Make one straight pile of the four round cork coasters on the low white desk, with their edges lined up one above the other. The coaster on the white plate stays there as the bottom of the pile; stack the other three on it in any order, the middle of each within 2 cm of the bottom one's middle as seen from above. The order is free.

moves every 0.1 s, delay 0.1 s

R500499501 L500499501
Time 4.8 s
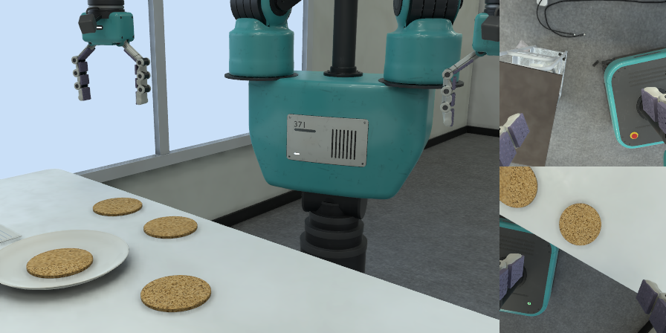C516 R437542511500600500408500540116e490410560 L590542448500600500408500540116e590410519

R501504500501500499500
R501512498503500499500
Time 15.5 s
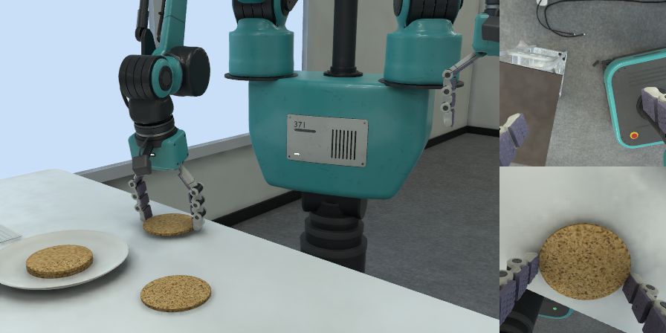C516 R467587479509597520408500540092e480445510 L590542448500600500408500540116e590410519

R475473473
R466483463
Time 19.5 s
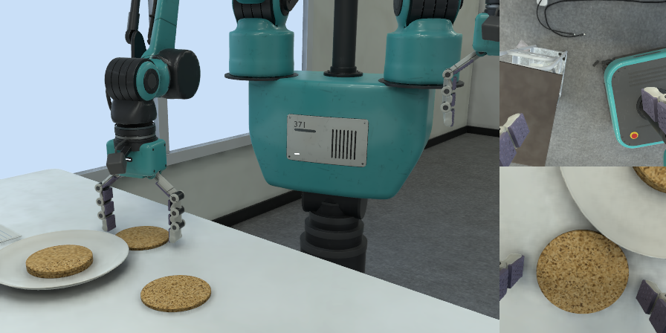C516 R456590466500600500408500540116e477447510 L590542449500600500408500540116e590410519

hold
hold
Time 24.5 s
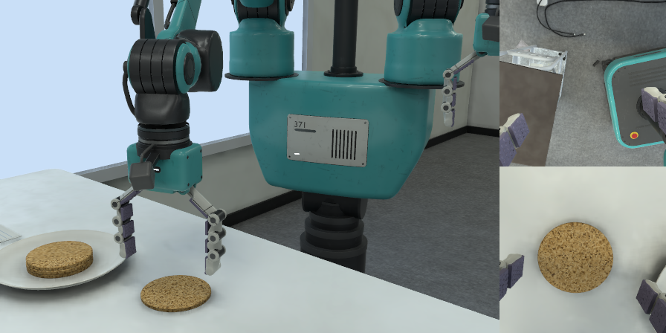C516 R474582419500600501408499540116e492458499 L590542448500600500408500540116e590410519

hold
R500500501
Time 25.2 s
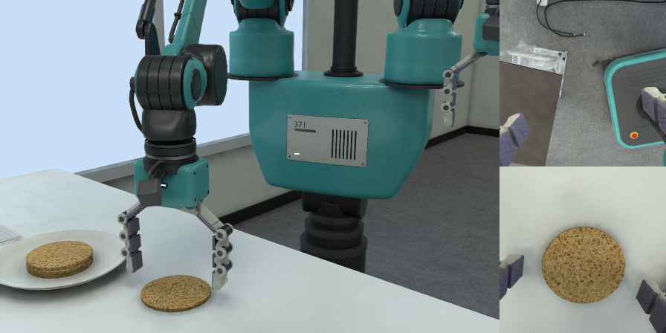C516 R476586419500600500408500540116e492461497 L590542448500600500408500540116e590410519

R500508501
R500503501
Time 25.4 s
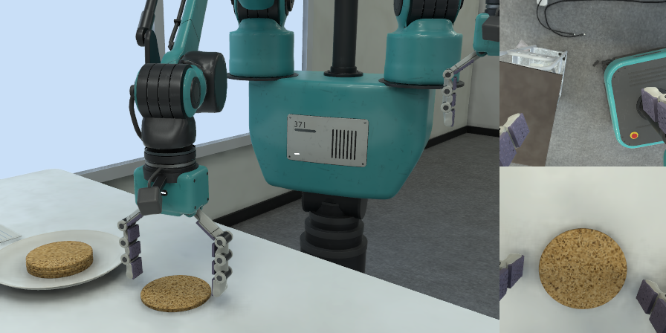C516 R475589419500600500408500540116e492463497 L590542448500600500408500540116e590410519

hold
hold
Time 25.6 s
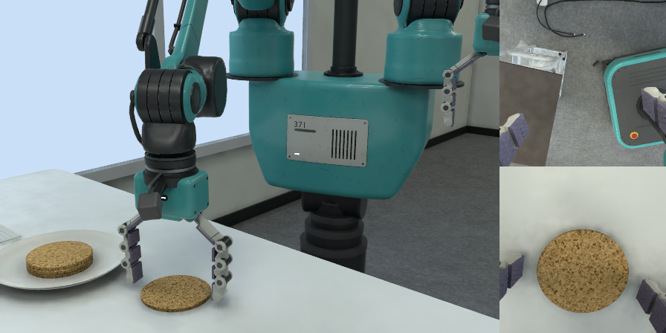C516 R475590419500600500408500540116e492464496 L590542448500600500408500540116e590410519

R500499501500500500465
hold
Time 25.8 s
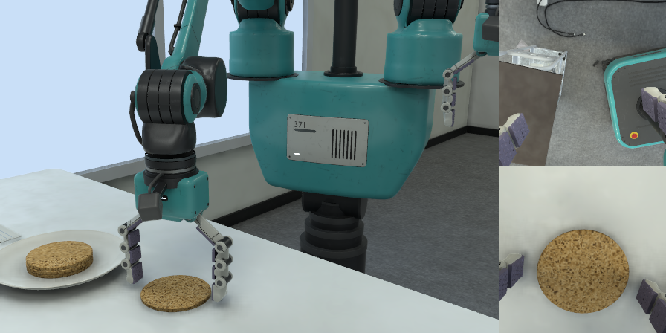C516 R475590419500600500408500540116e492464496 L590542448500600500408500540116e590410519

hold
hold
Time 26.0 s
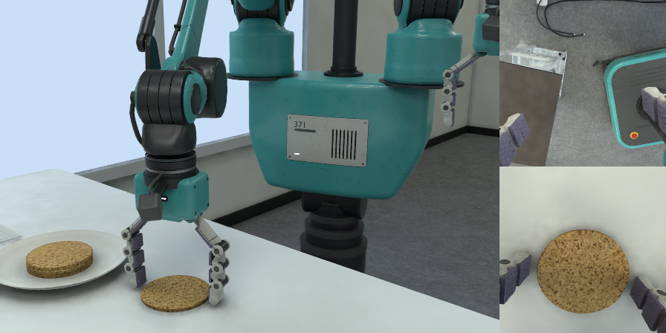C516 R475590419500600500408500540097e492464496 L590542448500600500408500540116e590410519

hold
R499501500
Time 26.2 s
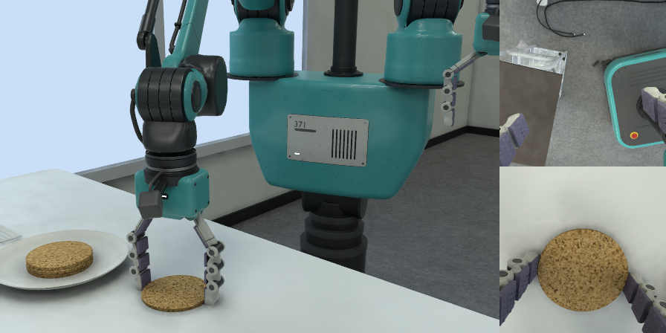C516 R476589419500600500408500540091e492464496 L590542449500600500408500540116e590410519

R499496500
R499488500
R495476502
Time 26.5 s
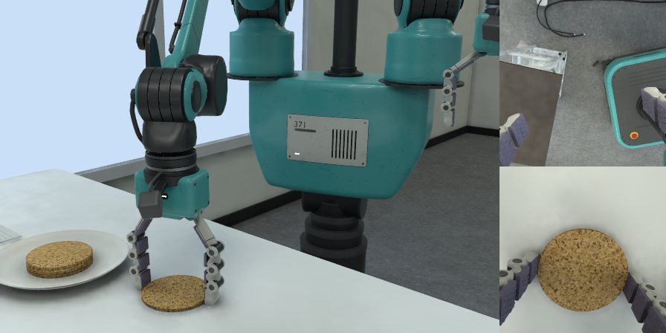C516 R476589419500600500408500540091e492464496 L590542448500600500408500540116e590410519

R490463506
R476461512
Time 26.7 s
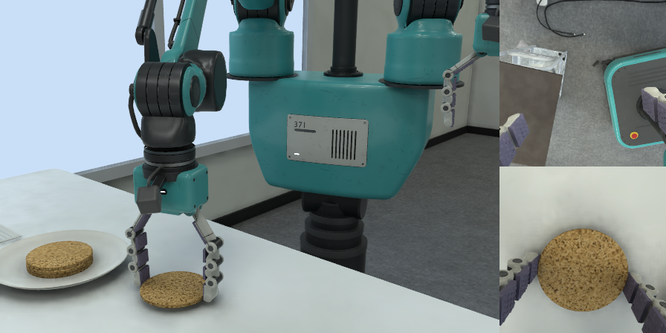C516 R475588419500600501408500540091e492461497 L590542448500600500408500540116e590410519

R460470519
R446482524
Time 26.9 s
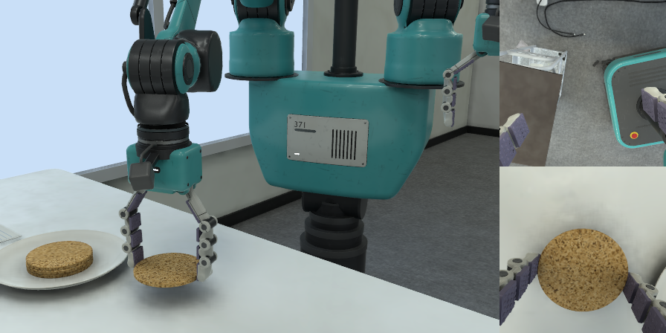C516 R472579420500600500408500540091e491456500 L590542448500600500408500540116e590410519

R438492527
R436497529
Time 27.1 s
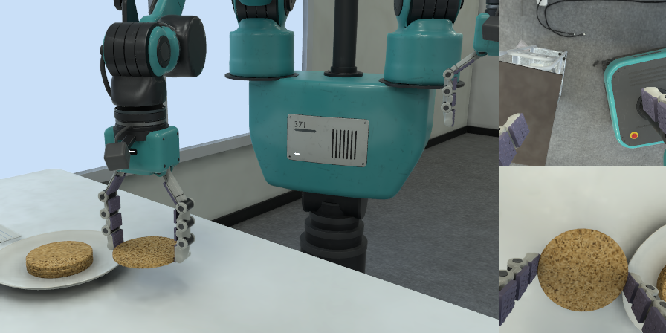C516 R464576424500600500408500540091e487452503 L590542449500600500408500540116e590410519

R436498529
R441501528
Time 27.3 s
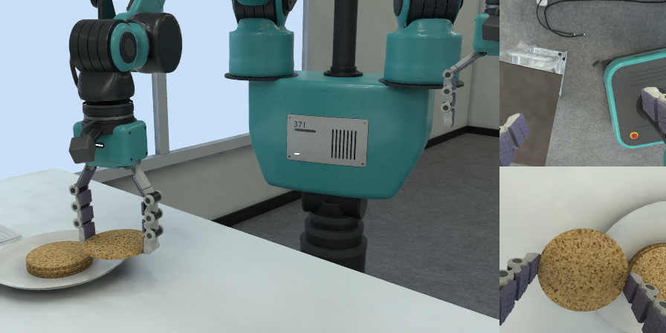C516 R452575429501600500408501540091e481451505 L590542448500600500408500540116e590410519

R448504524
R460509519
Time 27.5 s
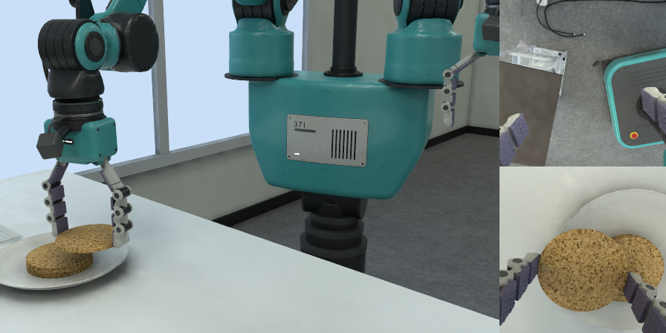C516 R444575433501600500408501540091e476451508 L590542448500600500408500540116e590410519

R474512512
R487511506
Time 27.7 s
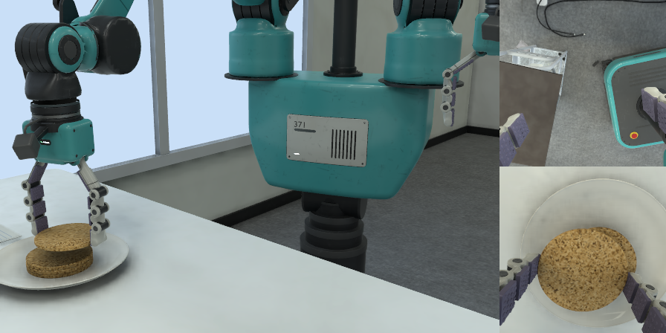C516 R434577438501600500408501540091e472452509 L590542449500600500408500540116e590410519

R496507502
hold
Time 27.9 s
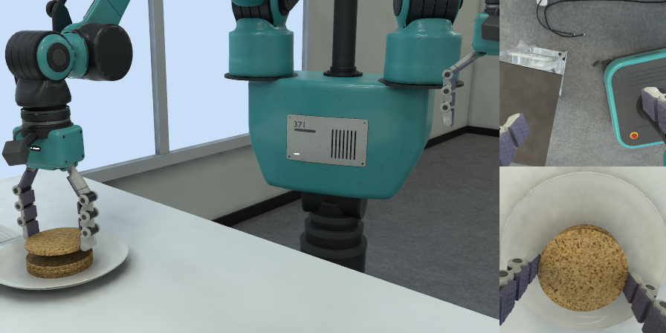C516 R431580439500600500408500540091e470454509 L590542449500600500408500540116e590410519

hold
R500498501
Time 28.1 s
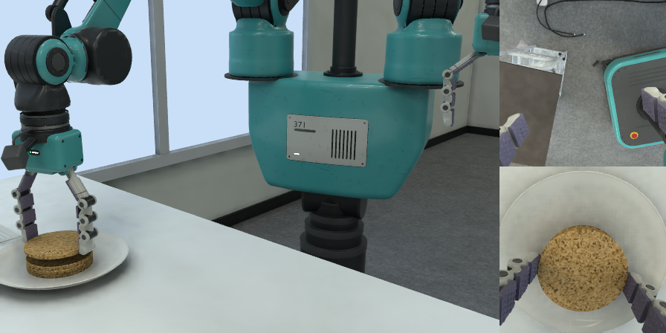C516 R430581440500600500408500540091e470455509 L590542448500600500408500540116e590410519

hold
R500500501
R501505501
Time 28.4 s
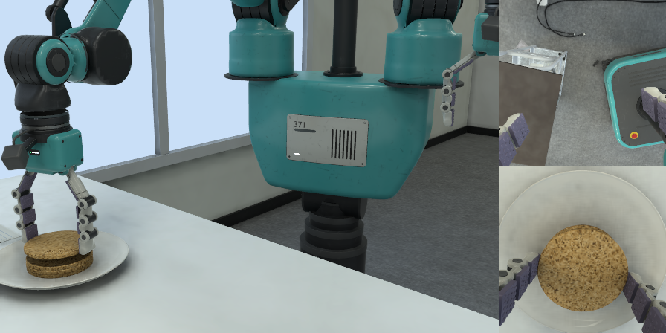C516 R430581440500600500408500540091e470455509 L590542449500600500408500540116e590410519

R501507501
R501506501
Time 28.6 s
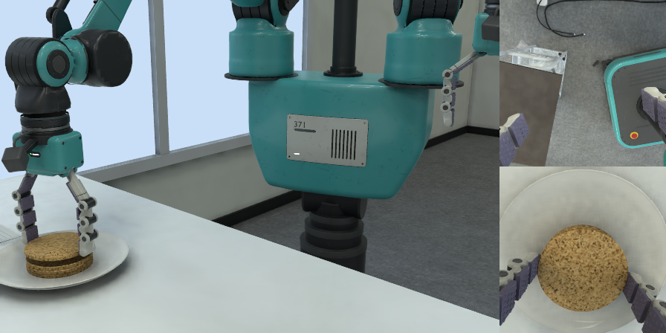C516 R430582440500600500408500540091e470455509 L590542449500600500408500540116e590410519

R500503501499500500525
R500501501
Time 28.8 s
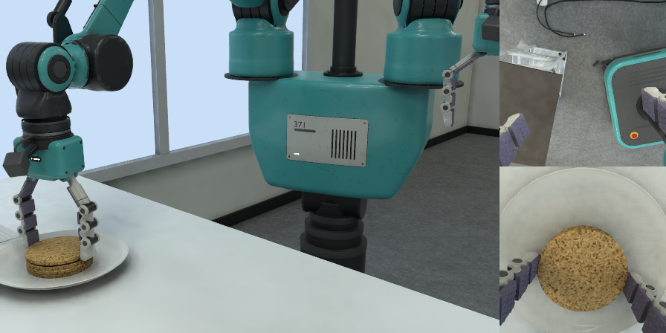C516 R431583440500600500408500540091e469456508 L590542448500600500408500540116e590410519

hold
R500499501500500500500
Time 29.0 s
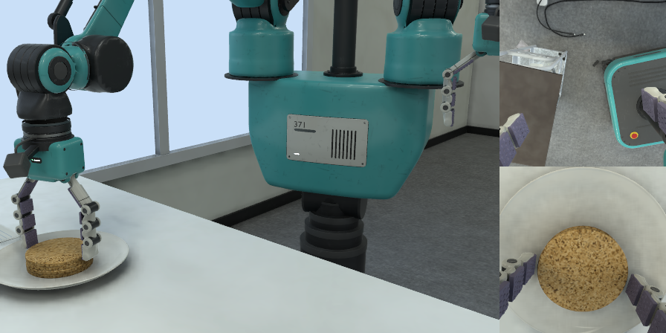C516 R431583440500600500408500540107e469457508 L590542449500600500408500540116e590410519

hold
hold
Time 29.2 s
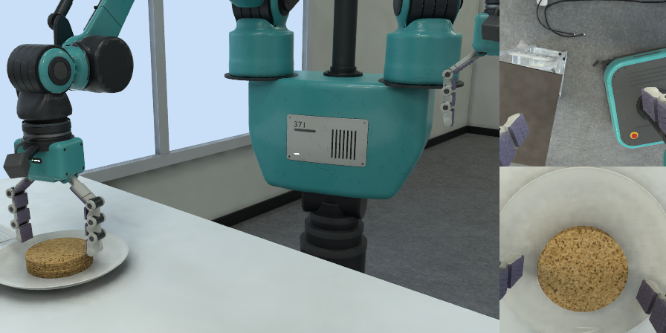C516 R431584440500600500408500540116e469457508 L590542449500600500408500540116e590410519

R501493500
R501485500
R502473502
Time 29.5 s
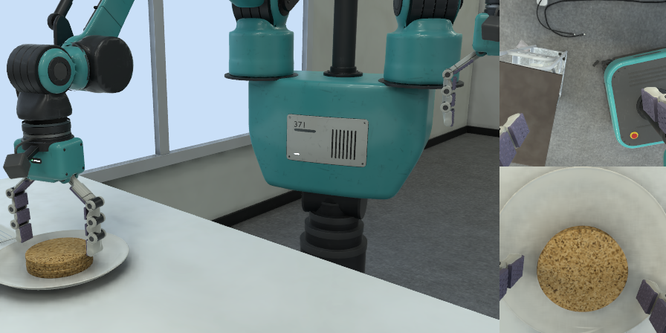C516 R430584440500600500408500540116e469457508 L590542449500600500408500540116e590410519

R503462506
R507455513
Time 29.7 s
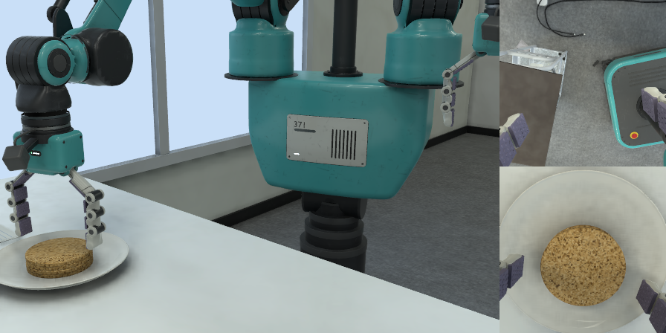C516 R431580440500600500408500540116e470454509 L590542448500600500408500540116e590410519

R511452522
R516457530
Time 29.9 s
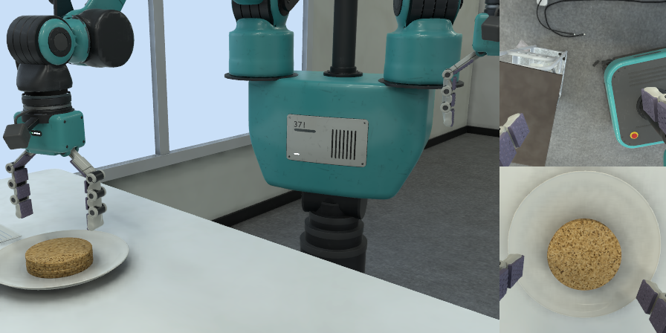C516 R432572441500600500408500540116e472448512 L590542448500600500408500540116e590410519

R519464536
R518472535
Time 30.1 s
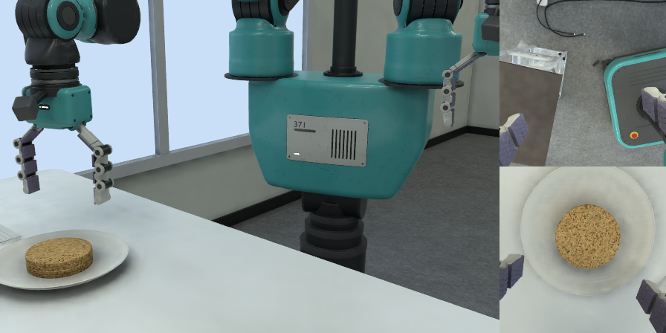C516 R434564446500600500408500540116e474440517 L590542449500600500408500540116e590410519

R516479529
R511486520
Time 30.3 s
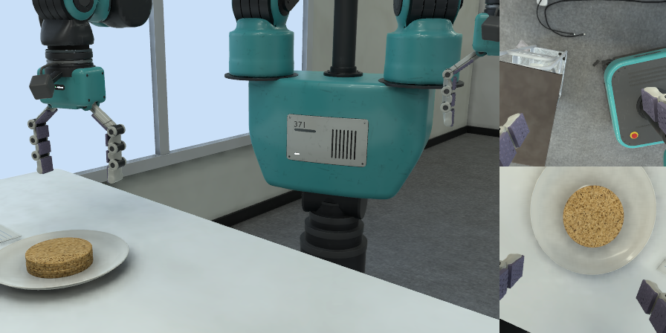C516 R438559452500600499408500540116e477434522 L590542449500600500408500540116e590410519

R506493511
hold
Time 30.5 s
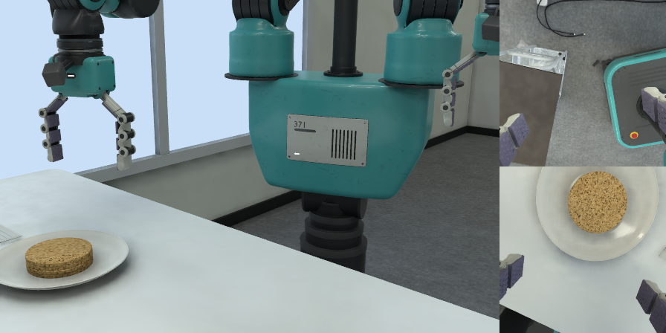C516 R440556456500600499408500540116e479430525 L590542449500600500408500540116e590410519

hold
hold
